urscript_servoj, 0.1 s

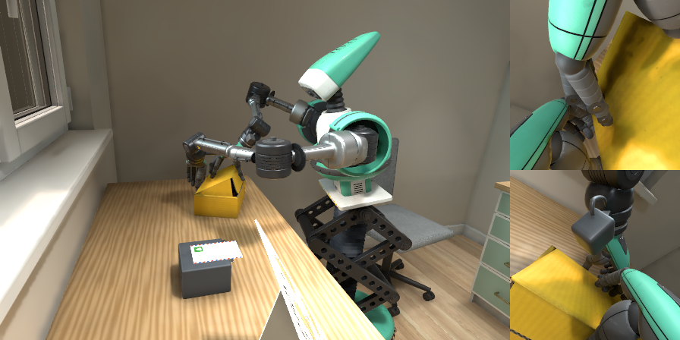R joints 125 24 -107 121 66 -85 110, 464 -3 110, 2 0 -100, 98 -18 2, 96, tips 15 -11 123, 21 103 125, 4 104 125, -13 102 122, -28 98 106. L joints 101 27 -92 79 113 -56 -50, 569 -18 61, 8 -1 -100, 4 100 -1, 30, tips 12 -24 124, 21 -70 126, 4 -70 125, -12 -71 121, -27 -72 109. Torso joints 163. Base. Camera 467 1101 495, -9 -95 -31, -100 8 5
servoj([2.1800, 0.4259, -1.8632, 2.1137, 1.1519, -1.4776, 1.9166]) # right
rq_move(0) # right
set_thumb([0.015, -0.011, 0.123]) # right
set_index([0.021, 0.103, 0.125]) # right
set_middle([0.004, 0.104, 0.125]) # right
set_ring([-0.013, 0.102, 0.122]) # right
set_little([-0.028, 0.098, 0.106]) # right
servoj([1.7543, 0.4747, -1.6078, 1.3797, 1.9667, -0.9783, -0.8710]) # left
rq_move(174) # left
set_thumb([0.012, -0.024, 0.124]) # left
set_index([0.021, -0.070, 0.126]) # left
set_middle([0.004, -0.070, 0.125]) # left
set_ring([-0.012, -0.071, 0.121]) # left
set_little([-0.027, -0.072, 0.109]) # left
set_torso([0.163])
set_base([0.000, 0.000, 0.0000])

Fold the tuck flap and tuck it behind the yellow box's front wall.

servoj([2.1692, 0.4083, -1.8876, 2.1256, 1.1068, -1.4885, 1.9614]) # right
rq_move(32) # right
set_thumb([0.017, 0.002, 0.126]) # right
set_index([0.021, 0.101, 0.126]) # right
set_middle([0.004, 0.100, 0.126]) # right
set_ring([-0.013, 0.103, 0.122]) # right
servoj([1.7528, 0.4742, -1.6089, 1.3800, 1.9664, -0.9770, -0.8693]) # left
rq_move(172) # left
set_thumb([0.017, -0.023, 0.124]) # left
set_index([0.021, -0.070, 0.125]) # left
set_ring([-0.012, -0.070, 0.121]) # left
set_little([-0.027, -0.073, 0.109]) # left
set_base([0.000, 0.000, 0.0003])
